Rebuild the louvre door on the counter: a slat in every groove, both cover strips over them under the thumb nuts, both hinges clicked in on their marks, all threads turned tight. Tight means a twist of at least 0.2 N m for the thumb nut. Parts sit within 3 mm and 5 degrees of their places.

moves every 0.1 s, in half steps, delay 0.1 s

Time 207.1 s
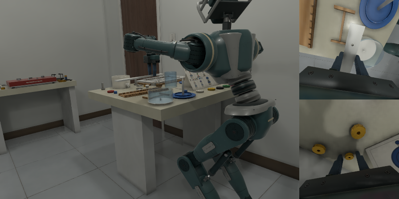C513 R671576724486590540406501466040e684502631 L501536593500600501564500424035e478485521

R500498500500500500460
hold
R500500500
hold
hold
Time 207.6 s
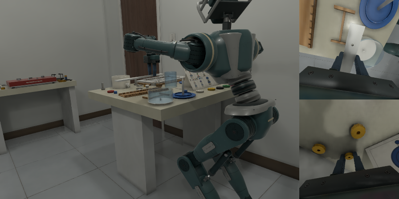C513 R671576724486590540406501466025e684502631 L501536593500600501564500424035e478485521

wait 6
R501502499
hold
hold
R500488500
R500470500
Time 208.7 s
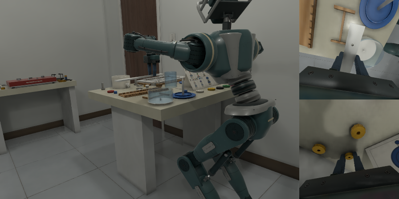C513 R671576724486590540406501466025e685502631 L501536593500600501564500424035e478485521

R500444500
R497428494499498499500
R482426476499488496500
R467434454496478493500
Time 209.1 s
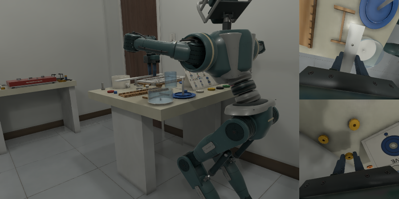C513 R670564723486591540406501465025e687501629 L501536593500600501564500424035e478485521

R453446434494468489500
R443456422493462487500
R439462414492458489500
R440462413492456489500
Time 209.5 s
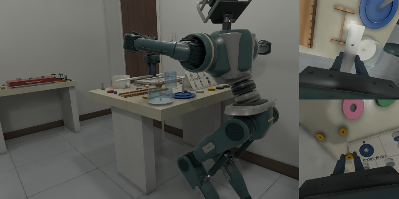C513 R660553710485593533418507444025e694502622 L501536593501600501564500424035e478485521

R440462413492456489500
R437462413492458489500
R437462413492458489500e501506496
R440462413492456489500e497504503 Le501492499
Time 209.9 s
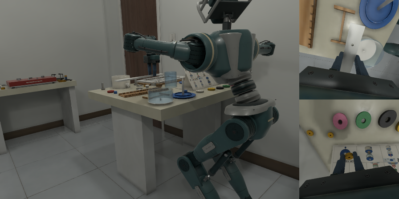C513 R648545692485596524439510422025e698504618 L501536593500600501564500424035e478485521

R440462413490456487500e494498508
R439462412490456487500
R439464412490456487500
R440462413492456489500
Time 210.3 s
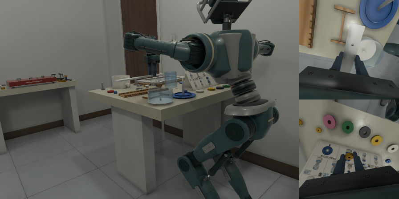C513 R635536674488598514466509406025e697504619 L501536593500600501564500423035e478484521

R440460413492456489500
R440460413490456487500
R439460414490458487500
R440462416492458489500e460458533
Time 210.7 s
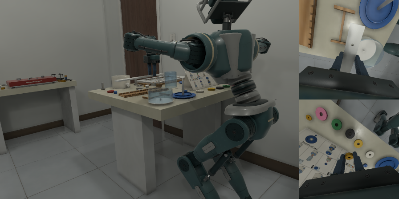C513 R624528657494600506497506400025e693499624 L501536593500600501564500424035e478484521

R449468424493462490500e463456528
R458472437492470491500
R471480456493478493500
R481488471496486496500
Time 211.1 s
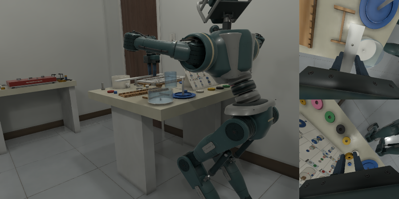C513 R614521642500600501521501402025e685491630 L501536593500600501564500424035e478484521

R490494484499492499500
hold
R499498499
hold
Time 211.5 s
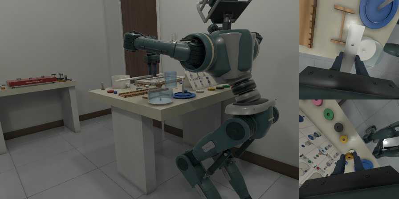C513 R612520640501600500526500404025e682488632 L501536593500600501564500424035e478484521

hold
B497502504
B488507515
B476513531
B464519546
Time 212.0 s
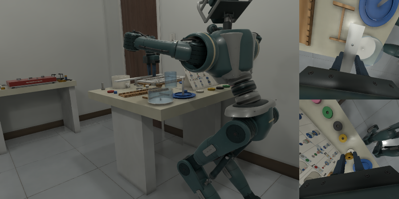C513 R609520637501600500529499404025e680488631 L500536587500600500566500425035e478484517

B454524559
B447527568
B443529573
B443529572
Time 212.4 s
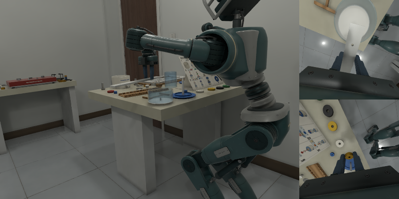C513 R595520615501600500545500411018e667488623 L496536547500600501579500438035e486484478

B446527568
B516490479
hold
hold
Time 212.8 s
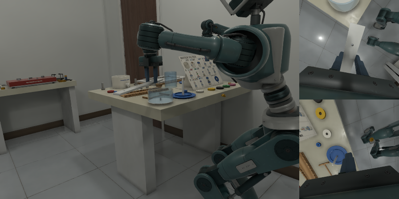C513 R599518600500600502549501413000e668488611 L503535528500600503581502441035e497484454

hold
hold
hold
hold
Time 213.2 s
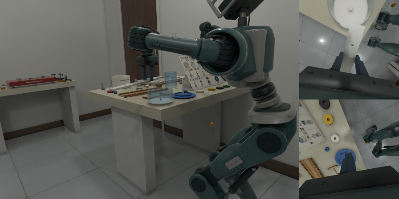C513 R591519609501600501549500413000e661488619 L496535537500600501581501442035e490484462

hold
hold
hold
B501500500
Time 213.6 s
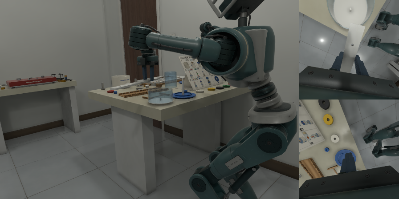C513 R592520609501600500549500413000e661488619 L496536537500600501581500442035e491484462

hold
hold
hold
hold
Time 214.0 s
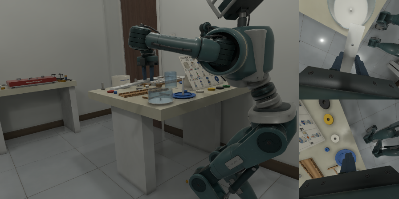C513 R591520609501600500549500413000e661488619 L495536537500600501581500442035e491484462

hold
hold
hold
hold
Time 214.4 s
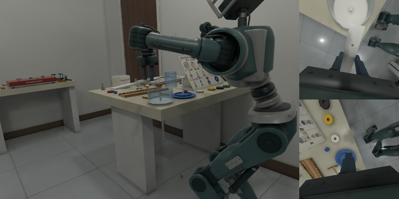C513 R591520609501600500549500413000e661488619 L496536537500600501581500442035e491484462

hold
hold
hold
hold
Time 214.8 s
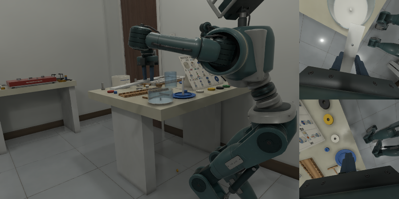C513 R591520609501600500549500413000e661488619 L495536537500600501581500442035e491484462

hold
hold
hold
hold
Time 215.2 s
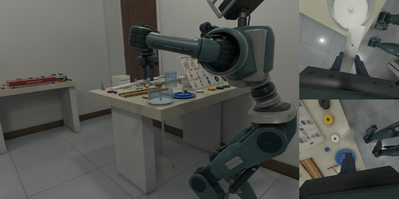C513 R591520609501600500549500413000e661488619 L495536537500600501581500442035e491484462

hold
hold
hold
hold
